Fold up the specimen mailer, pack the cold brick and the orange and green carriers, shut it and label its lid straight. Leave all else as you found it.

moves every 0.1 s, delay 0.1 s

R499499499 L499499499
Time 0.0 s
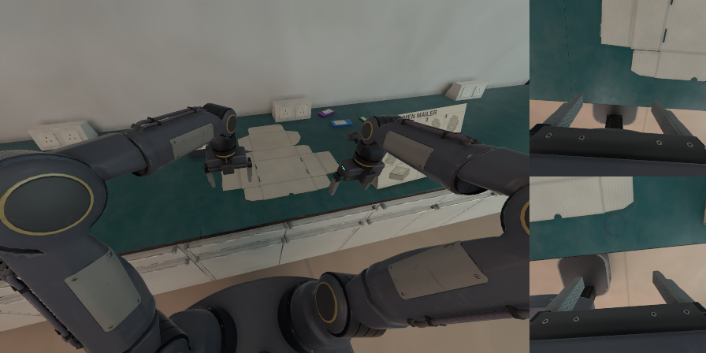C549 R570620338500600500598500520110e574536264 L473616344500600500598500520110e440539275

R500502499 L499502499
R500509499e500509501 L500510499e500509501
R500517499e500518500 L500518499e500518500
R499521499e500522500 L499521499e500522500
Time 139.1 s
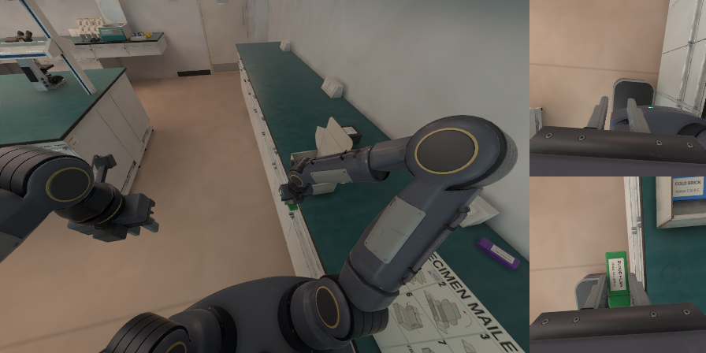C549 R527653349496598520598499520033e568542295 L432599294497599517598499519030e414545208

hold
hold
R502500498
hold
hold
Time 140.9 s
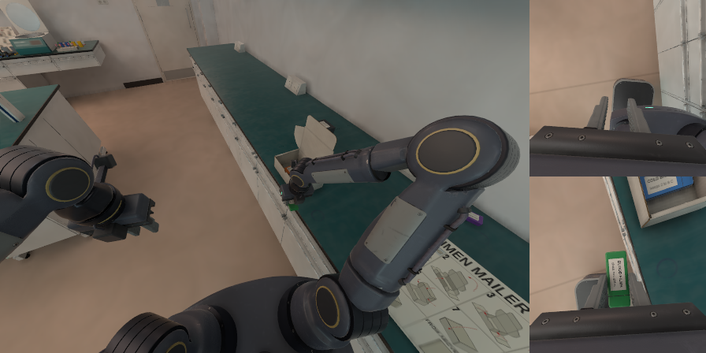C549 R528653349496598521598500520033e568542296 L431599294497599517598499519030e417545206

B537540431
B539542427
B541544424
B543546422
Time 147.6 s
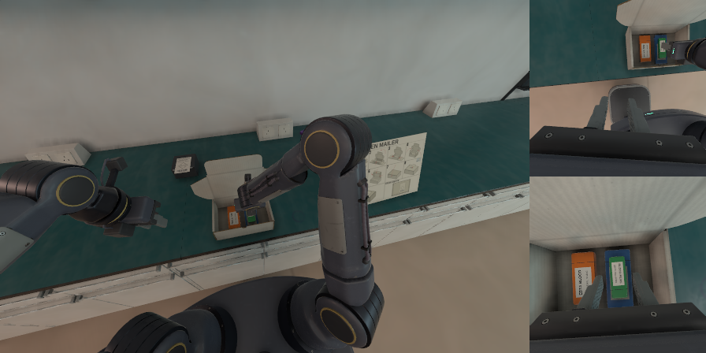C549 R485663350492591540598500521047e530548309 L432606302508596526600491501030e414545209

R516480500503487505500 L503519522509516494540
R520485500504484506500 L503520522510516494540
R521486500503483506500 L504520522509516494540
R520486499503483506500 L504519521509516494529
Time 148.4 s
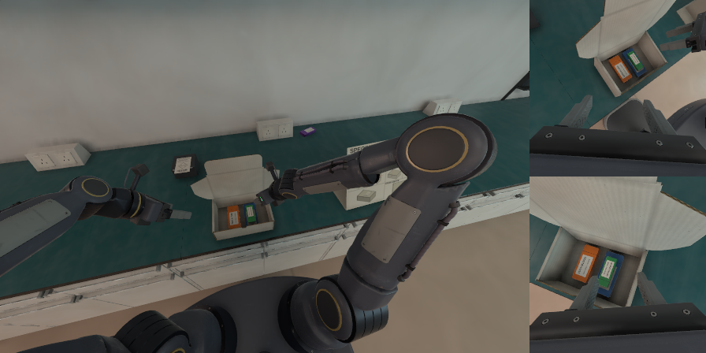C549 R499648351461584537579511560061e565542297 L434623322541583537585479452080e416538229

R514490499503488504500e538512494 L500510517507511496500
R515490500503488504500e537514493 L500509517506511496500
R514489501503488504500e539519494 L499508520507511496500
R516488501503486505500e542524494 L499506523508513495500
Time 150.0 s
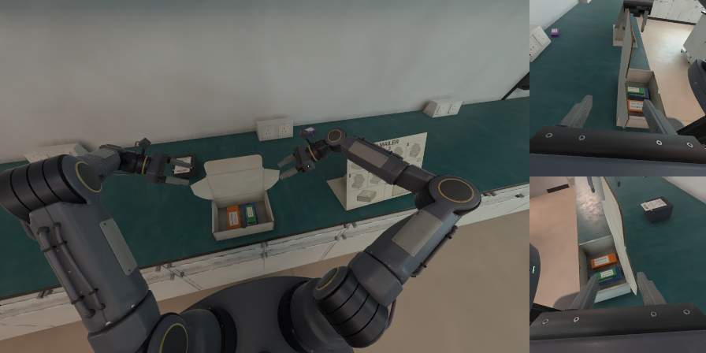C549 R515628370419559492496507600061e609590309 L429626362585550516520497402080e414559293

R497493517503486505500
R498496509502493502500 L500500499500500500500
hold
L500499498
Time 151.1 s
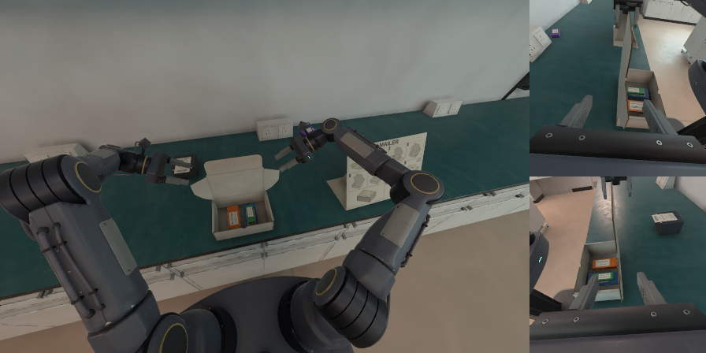C549 R514625376418555482480503598061e602597320 L429626362585550516520497402080e414559293

hold
R481512494500500500479
R462524490 L500500502
R455529489 L497504521
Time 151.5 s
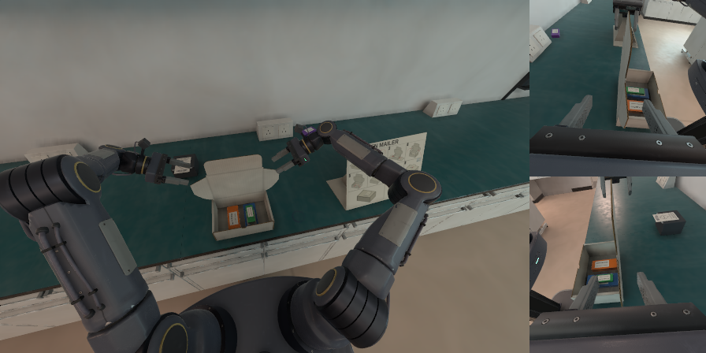C549 R508629375418555481480503598061e601598321 L428625362585550516521497402080e413559293

R459527490e486516515 L496509537e500532530
R475516494 L501522529
R492504497500500500460 L507531512
R500499498500500500460 L509527500
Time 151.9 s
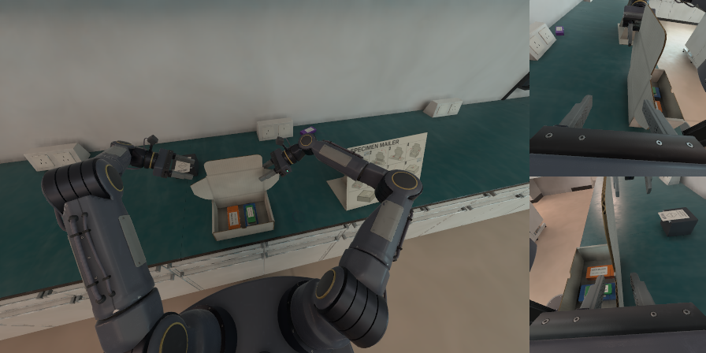C549 R494638372418555481480503598033e597603326 L428633374585550516520497402080e414569301

L509519495500500500500
L506509490
L505502486
L505499483
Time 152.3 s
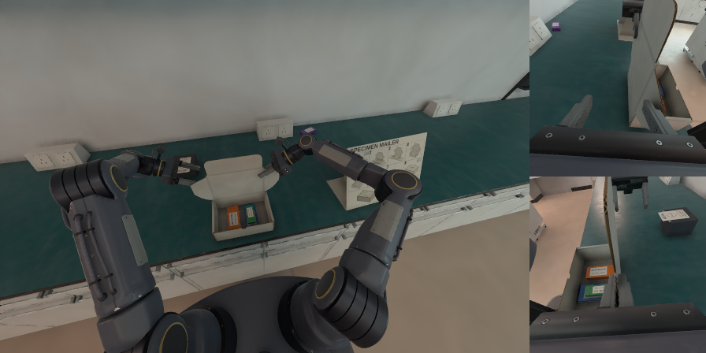C549 R494638372418555481480503598003e596603326 L432640371585550516520497402080e414571303

L507498483
R500499499 L509498485
L512498487
L515499488e508492497
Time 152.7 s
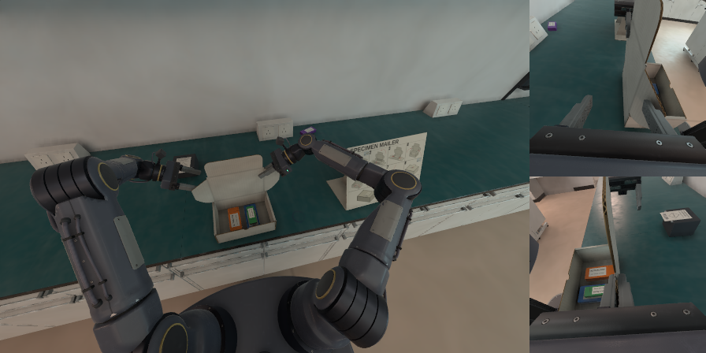C549 R495638371419554480478504597003e596603326 L434640365585550516520497402080e415565299

L517499491
L518498495
L519498497500500499488
L519499497
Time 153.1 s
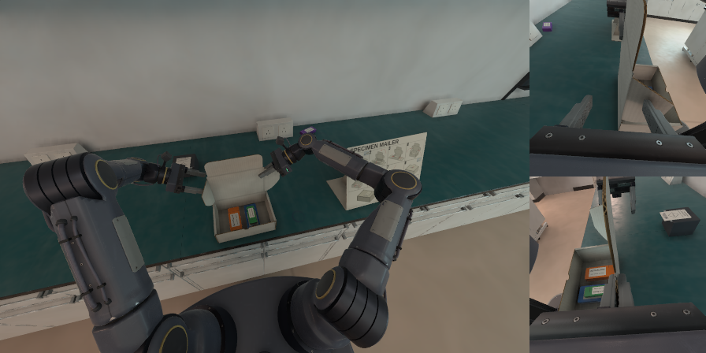C549 R495638372419555480478504598003e596603326 L441639362585550516520497402080e417561297

L519499497500500500469
L520498499
L520499502500499500460
L516499503500499499460
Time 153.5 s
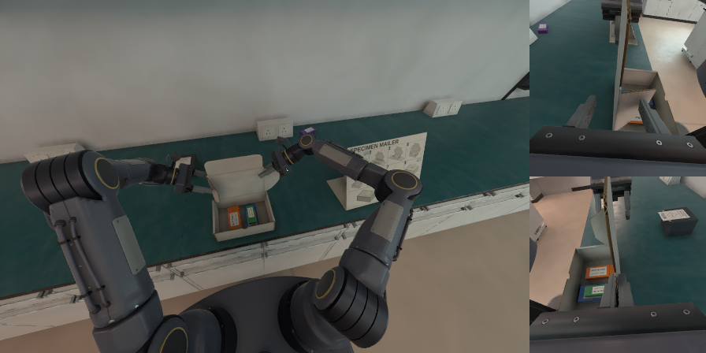C549 R495638372418555481480504598002e596603326 L449639362585550515520497402061e420559297

L511499502500500499468
L506499500500500500500
hold
hold
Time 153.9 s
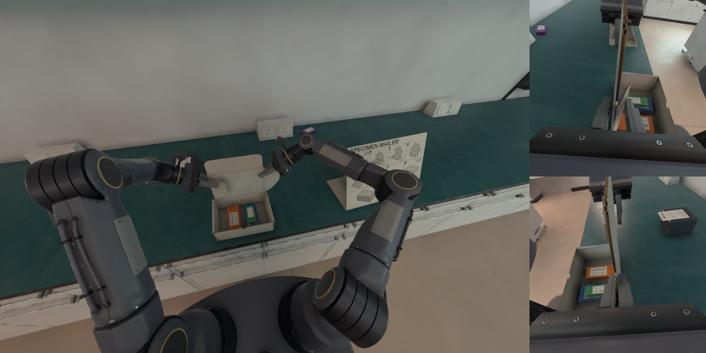C549 R494638372418555481480504598002e596603326 L453639362585550515520497402022e422558297

L500500500500500500478
hold
hold
hold
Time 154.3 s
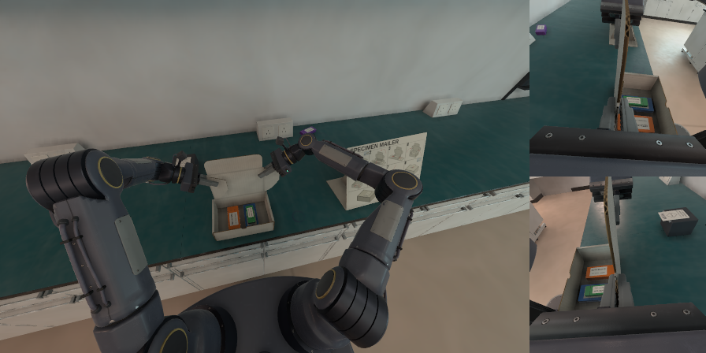C549 R494638372418555481480503598002e596603326 L453639363585550515519497402007e422559297

hold
hold
R499499499500500500525
hold
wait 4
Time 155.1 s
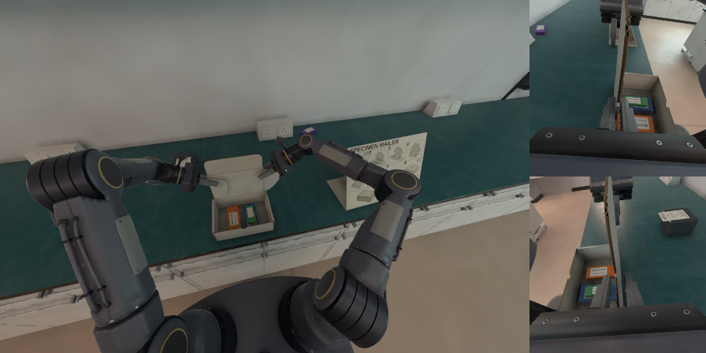C549 R494638372418554481480503598027e596603326 L453639363585550515519497402007e422559297

R505497500500500500540
R512491501501500500540
R522484504501501500538
R532478506
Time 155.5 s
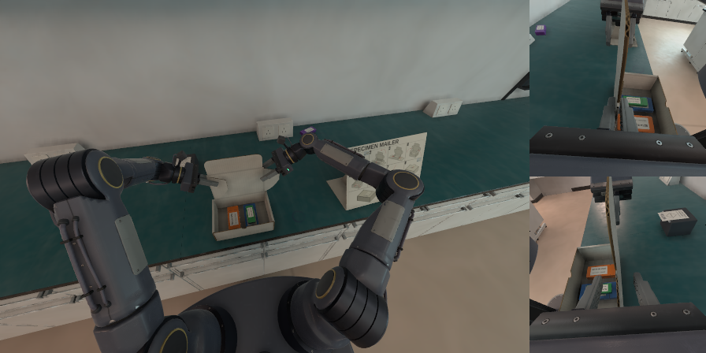C549 R497637372418555481480503598056e597602325 L453639363585550515519497402007e422559297

R535476511
R529477517
R516485527
R500497537
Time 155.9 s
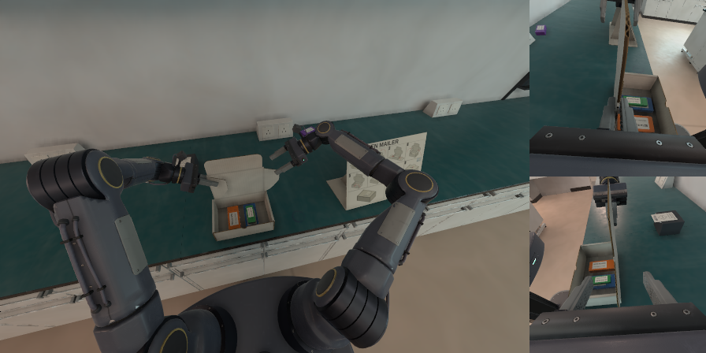C549 R510627378418555482481503598079e600598322 L453639363585550515519497402007e422559297

R491514533499499502500
R490530516499500504500
R492534503499501504500
R493525495 L500499499501499500500
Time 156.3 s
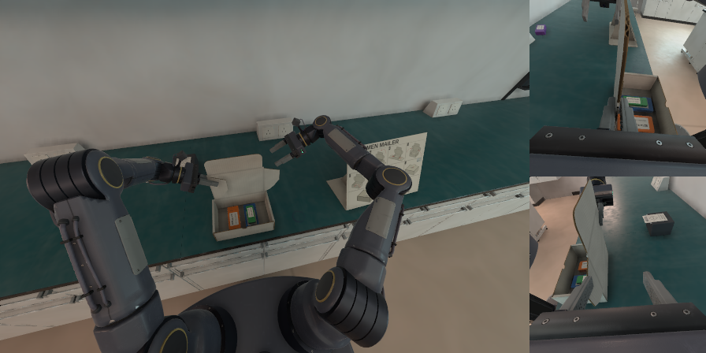C549 R509632390417552481480503598079e591604330 L453639363585550515519496402007e422559297

R495513491500500501500e504512499
R499505486
R501501483
R499500481
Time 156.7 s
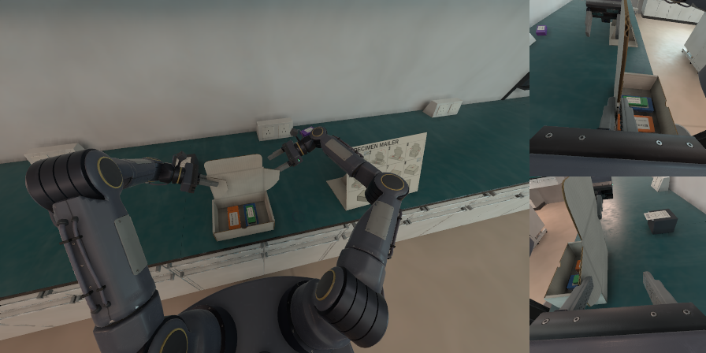C549 R507639387415549481480504598079e594609329 L453639363585550515519497402007e422559297

R497500480
R495500481
R492499482
R489499483
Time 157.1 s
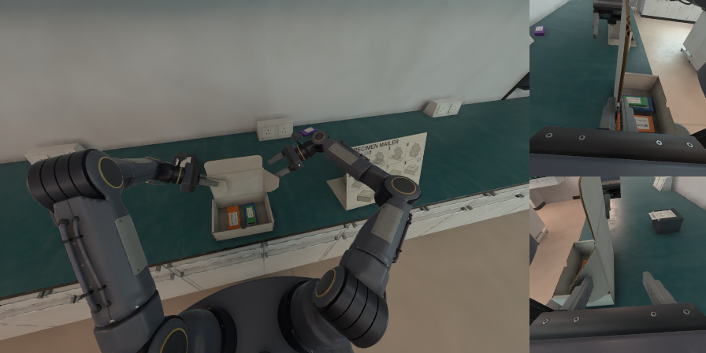C549 R507639380415550481481503598079e599608325 L453639362585550514518497402007e422559297

R487499485
R486499487
R484499488501499500489
R483499488
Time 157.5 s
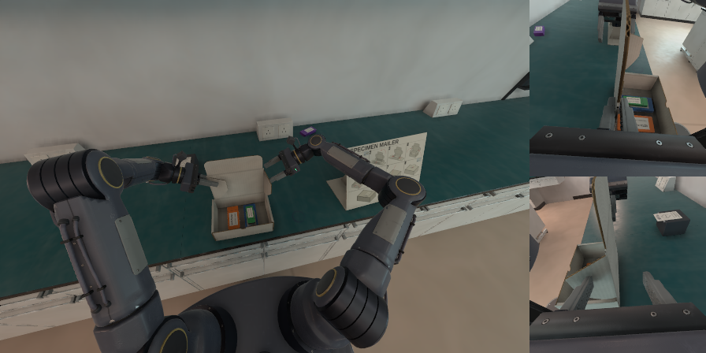C549 R502639375415550481480503598079e600607324 L453639362585550514518497402007e422559297

R482499490500500500470 L500499499
R481499492
R482499495500501500460
R486499496500500500460
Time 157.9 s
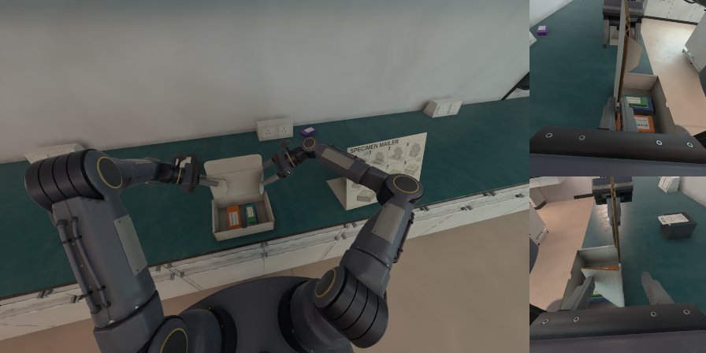C549 R495639371415550481480503598067e598606325 L453639363585550516520497402007e422558297

R492499498500500500469
R497499499
hold
R500499498500500500490
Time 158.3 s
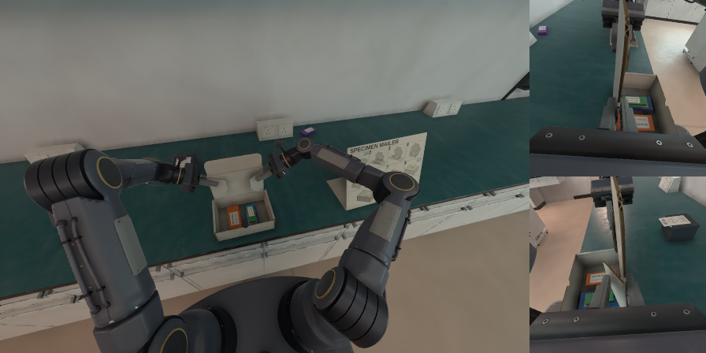C549 R491639370415550481480503598022e596605327 L453639363585550516520497402007e422558297

R499499499500500500490
R499499499500500500493
R499499498500500500493
hold
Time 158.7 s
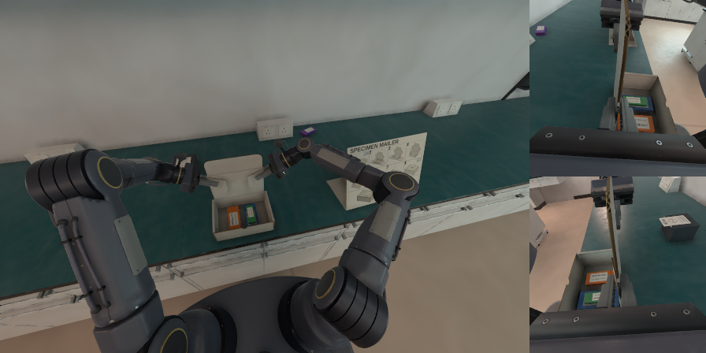C549 R491639370416550481480503598008e596605327 L453639362585550515519497402007e422559297

hold
hold
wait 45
R501499493507501502500 L501500493506499501539
R502500486514501503500e517504487 L503501487513499503500e500488487
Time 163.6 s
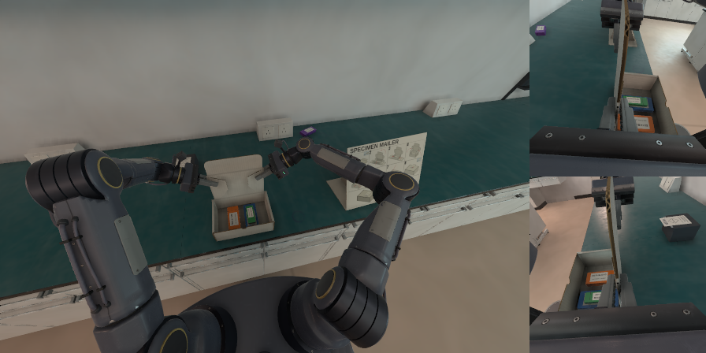C549 R491639370415550481479502598007e596605327 L453639362585550515519498402007e422559297

R503501483516501503500 L503501484516499503500
R502501484516500503500 L503502485516499503500
R502503486516500503500 L503503486515499503500
R502504485515501504500 L503504485515499503500
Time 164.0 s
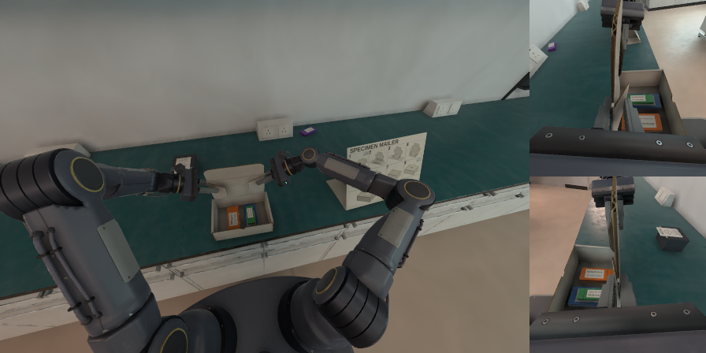C549 R492640364413549493480478595007e604606320 L454640356583549527519522404025e420553291

R503506486515501504500 L503504486516499503500
R503506486515500503500 L502506486515500503500
R502506489512500502500 L503508487510500501500e472506488
R501505493508500501500 L502505492507500501500e452514480
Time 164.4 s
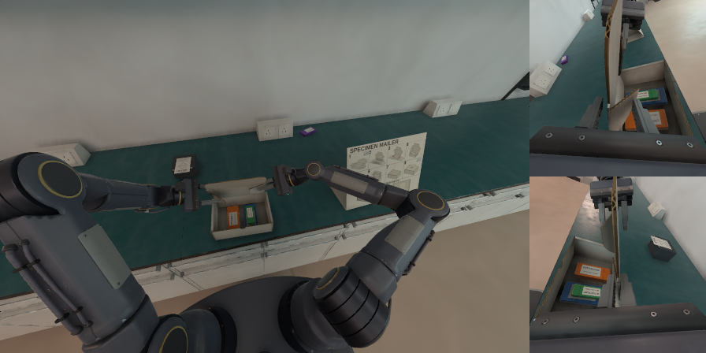C549 R493642358411545504482456588007e610609314 L456643350580545538518543412046e417551285

R501504495506500501500 L500502494506500501500e447519475
R501504495506500501500 L501502494506501501500e452523477
R501504495506500501500 L500499495507500501500e457525477
R501503496 L496495496505499501500e471516480
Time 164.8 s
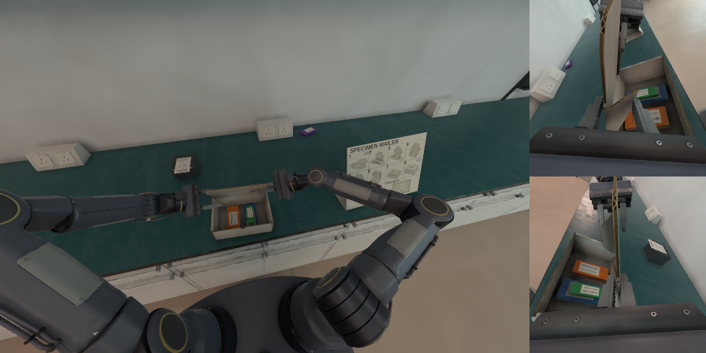C549 R494643356410542509483447583007e613612311 L456645348580543542516551416046e396558276

L491492495502500500520e486505485
L486490492e493498484
L480488488e493497477
L473485483e495493471
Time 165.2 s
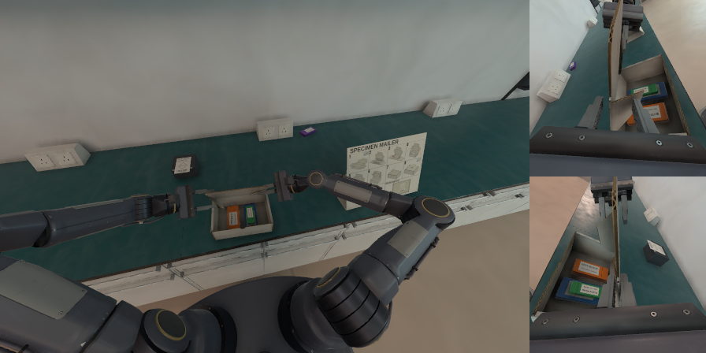C549 R494643355410542509483446582007e614612310 L451641345580542544516554418046e387562268

L468482482500500501517
L475478494496498506500
L485475508491496511500
L492474515489496513500
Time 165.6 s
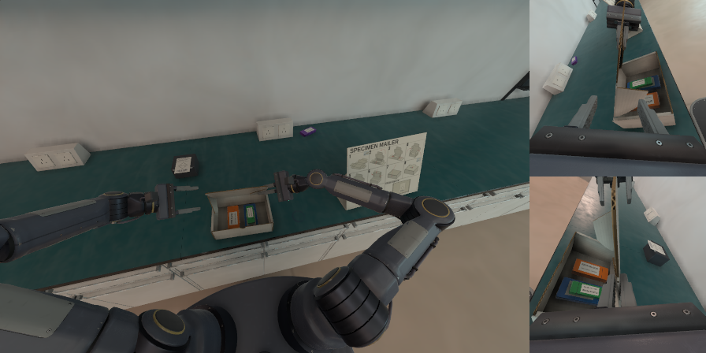C549 R494643356410542509483446582007e614613310 L440633342576549543515551416064e390555257

R501501500 L492474516488495514500
L496473516488495515500
L502475516488495515500
L513483512488495515500
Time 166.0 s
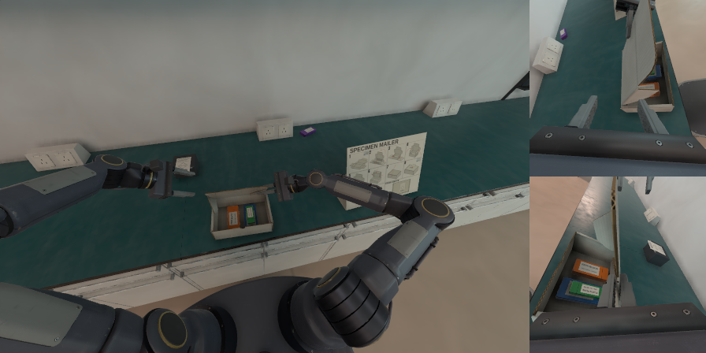C549 R494643356410542509483446582007e614613310 L437622349560571537511538408064e402546256

L525491507489495515500
L531497503489495515500
L531500501488494514500
L532500501488494514500
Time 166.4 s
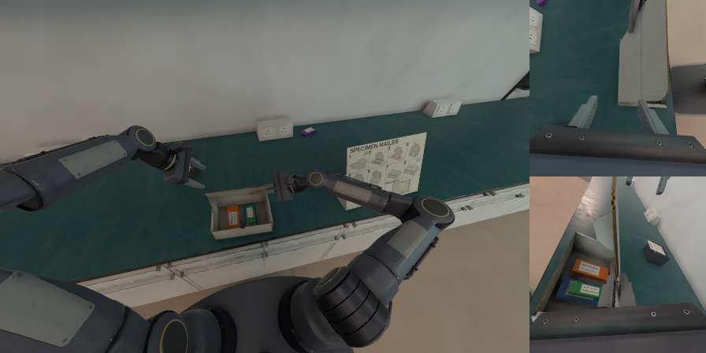C549 R494643356410542509483446582007e614613310 L448618352539588527511524404064e411542262

L532500501489495515500
L532501501489495515500
L532500501489495515500
L532500501488495515500
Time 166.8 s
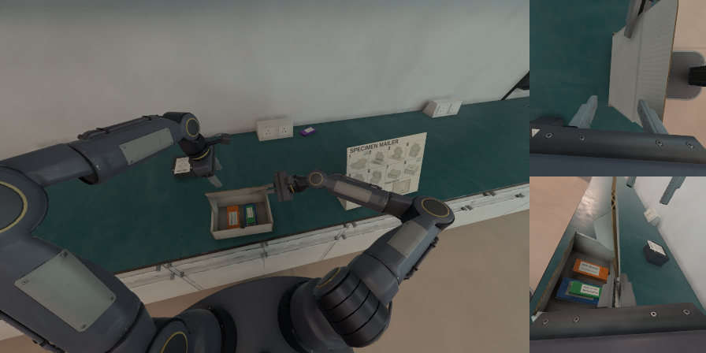C549 R494643355409542509483446582007e614613310 L462619353517598513515510402064e421542273

L530501501489495514500
L519501500493496509500
hold
L499499498500500500500
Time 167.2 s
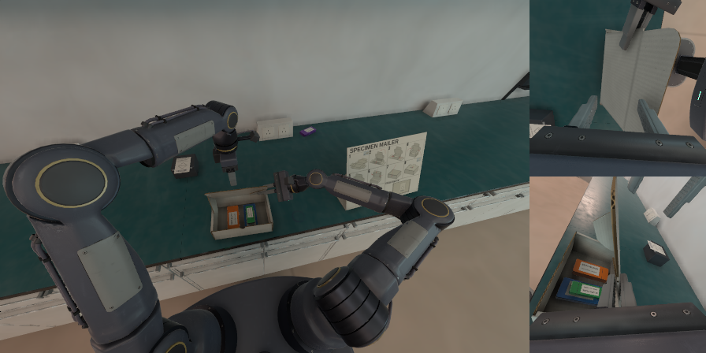C549 R494643355409541509483446582007e613613310 L472619353499600500520500402064e434546286

hold
L500500498
L502502492500503500500
L503504484500505500500
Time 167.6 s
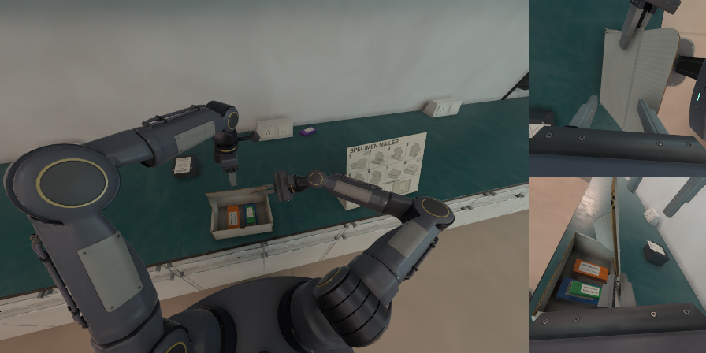C549 R494643355409541509483446582007e614613310 L472619353500600500520500402064e435546286

L503508480
L503513479
L502518482
L501522485499501500500
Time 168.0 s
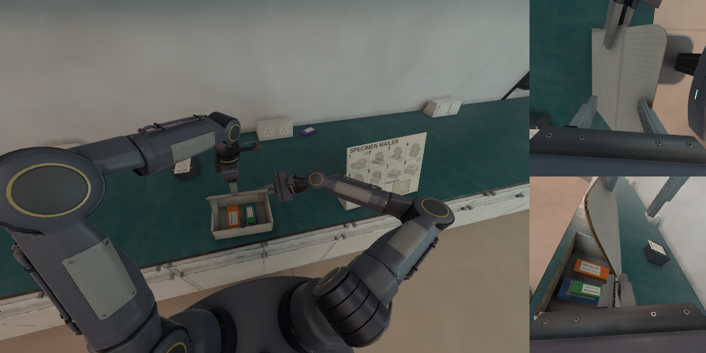C549 R494644355410542509483446582007e614613310 L474624345500600501516501401063e433544282

L500525491
L499526497
L497524503501500500500
L497522506
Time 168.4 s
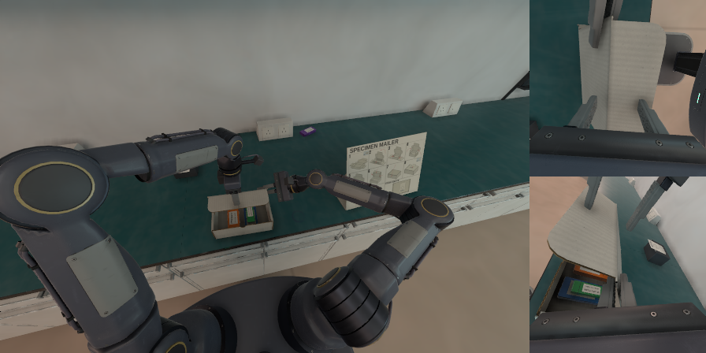C549 R494644356410542509483446582007e613613310 L475634342500600499515499401065e433544283

L497519508
L497516509501500500489
L497514508
L498512506
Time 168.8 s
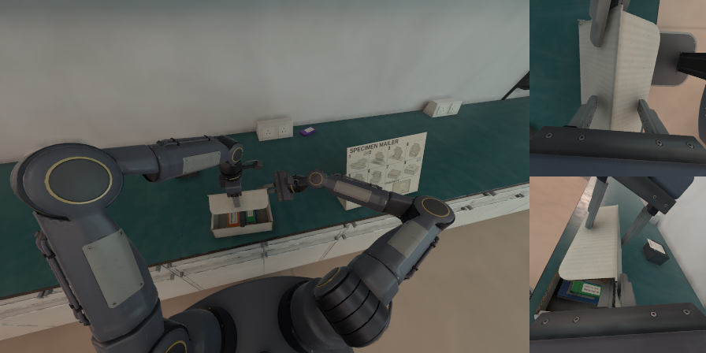C549 R494644356410542510483446582007e613612310 L474641345500600499515499401064e434547287

L498508503
hold
hold
R499503493507500501500 L499508495507500501500
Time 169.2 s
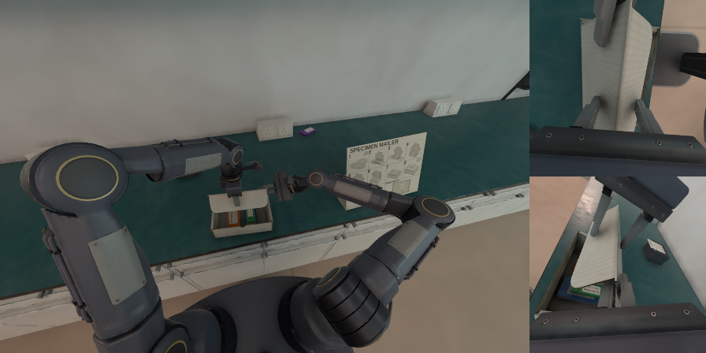C549 R494644356410542510483446582007e613612310 L474643347500600500515500401055e434548289

R500507488514500502500 L499513490514500502500
R501508486516499503500 L500515488516500502500
R501509487516499502500 L500515489516499502500
R500510489516500502500 L500516490516499502500
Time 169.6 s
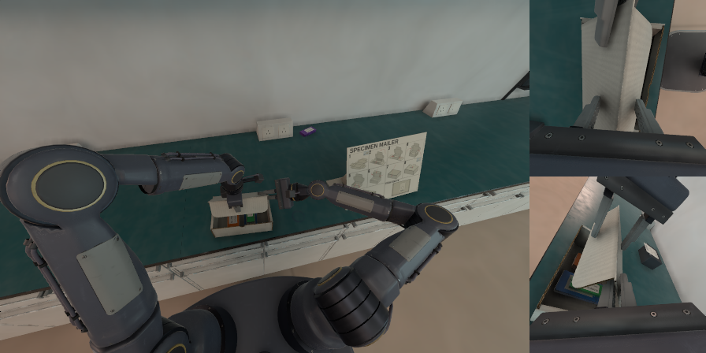C549 R494647352409537517485430570007e616616306 L474648343497598519515519403055e436544284

R500510489515500502500 L500516491516500502500
R500510490515500503500 L500516492516500502500
R500511491515500503500 L500516493516500502500
R500508493512500502500 L500513495512500501500
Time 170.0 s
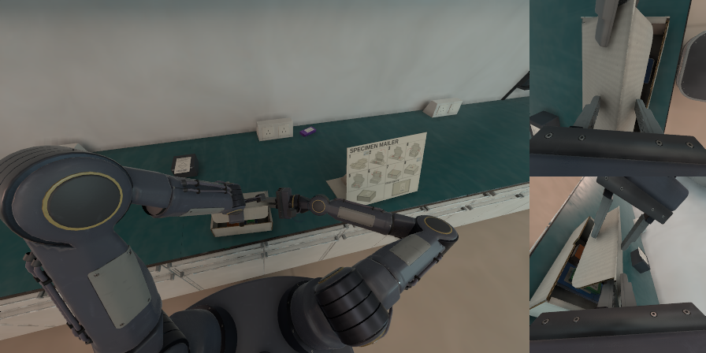C549 R495653348408529525487415551007e619624301 L474655340494590543514543411055e446540277

R500506495509500501500 L500510496509500501500
R499506495508500501500 L498509497508499502500
R499505496507500501500 L499508497507499501500e534507496
R499503497504500501500 L499505498505500500500e517505500
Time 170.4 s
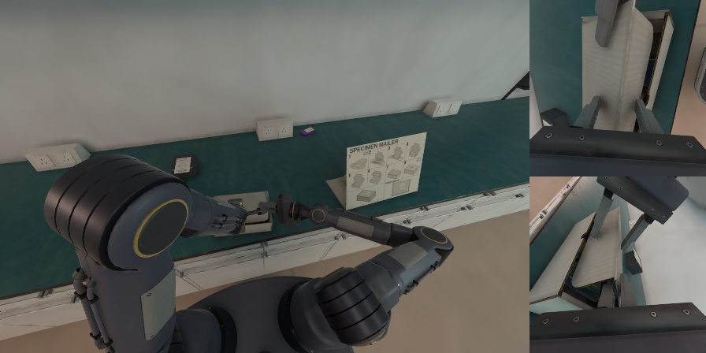C549 R495656346407523529489408538007e619633296 L474659338493583555513555418055e466540272

L499503499502500500500e507503502
R499499499500500500500
hold
R499498499500500500526
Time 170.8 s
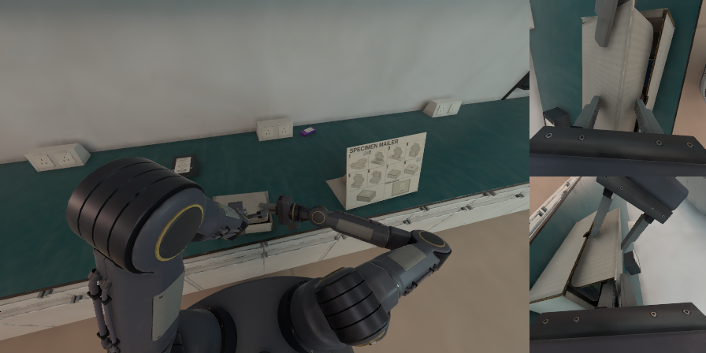C549 R495657346407523529489407536007e619636295 L474660338493582557513558419055e470541272

hold
hold
hold
hold
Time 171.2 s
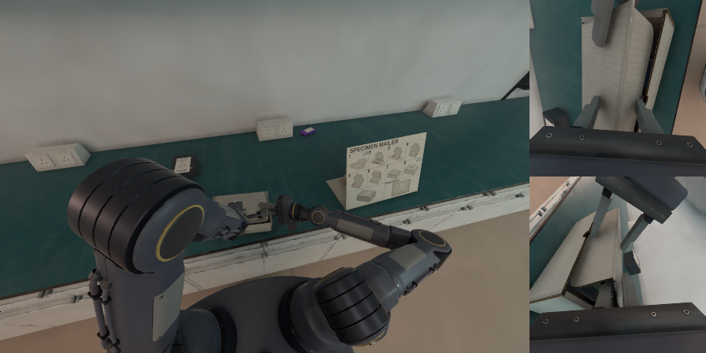C549 R495656346407523530489407536020e619635295 L474660338493582557513558419055e470541272

hold
R502499498
R519495493
R535490488
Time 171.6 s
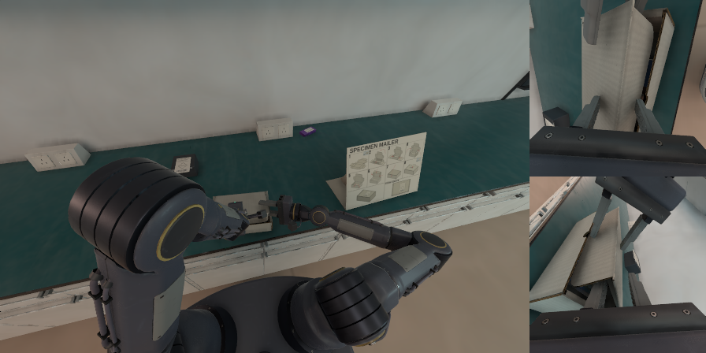C549 R497656345407523529489407536033e620636294 L475660338493582557513558419055e470541272

R535487487
R527486489
R522486491
R522485492 L499500500499500500516
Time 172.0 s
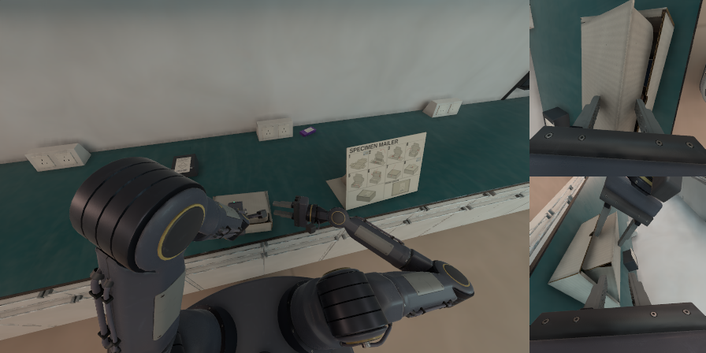C549 R511651341407523530489407536033e624642275 L474660338493582557512558419055e470541272

R515489497496502496500 L499501498496500500500
R508493503491505493500 L500501498494501499500e491498503
R505494506489507491500 L500500497492501499500e461495516
R504494508488508489500 L497501495490501499500
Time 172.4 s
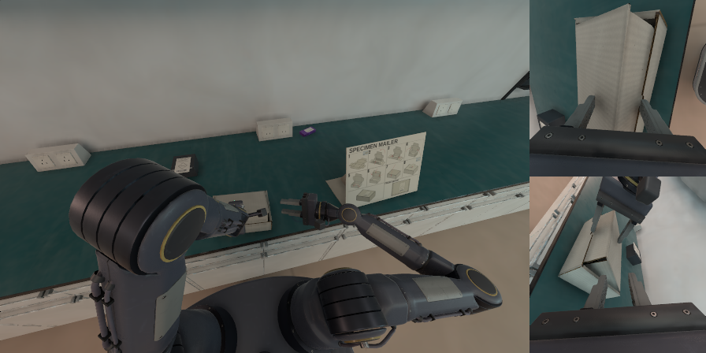C549 R517647341411532532485412545033e627632270 L474660338494585552512552416071e470541272

R505493507487508489500 L499503492488501499505
R507493507487508489500 L500504490484501499500
R506493507487508489500 L501506489481501498500
R506493507487508489500 L501508490480500497500
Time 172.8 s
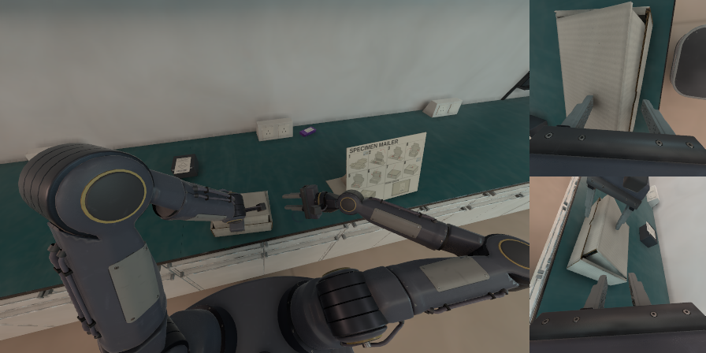C549 R520644344422553534477426563033e626601277 L475662335495594533512533407077e450541280

R507493507487509488500 L500508492480500497500
R506493507487508488500 L500507494480501497500
R506493506487508489500 L500506496484500497500
R506494507487508489500 L500507498492500499500
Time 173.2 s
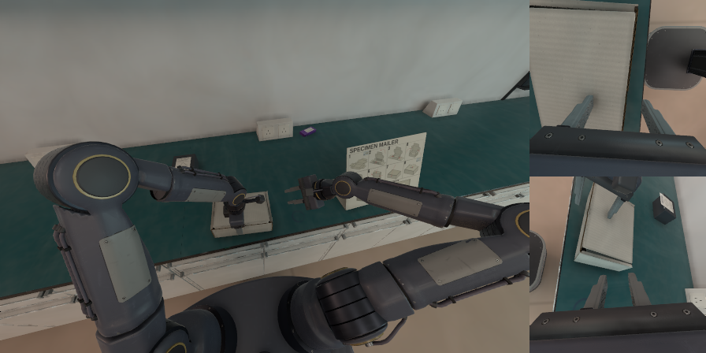C549 R523641348437572530475445580033e617576281 L475665332500600504513504401076e438548291

R507494507486508488500 L499496498
R506493506487508489500 L499474499
R506492506487508489500 L493460494
R507493506487508488500 L483457486
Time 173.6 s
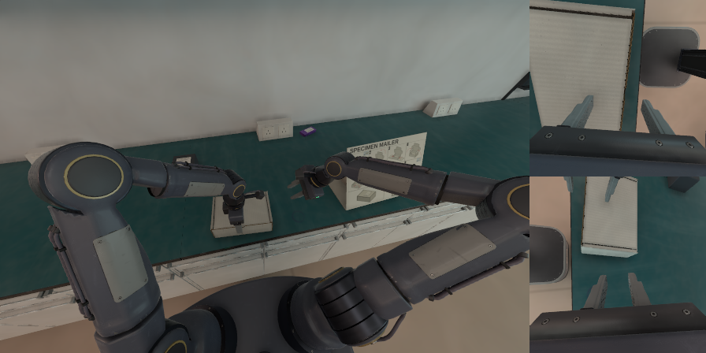C549 R526639351454586520479467592033e606563285 L475659331500600500512500401076e435549291

R506493507487508488500 L481469485
R506493507487508488500 L489485491
R505495506490506491500
R503498502495503496500
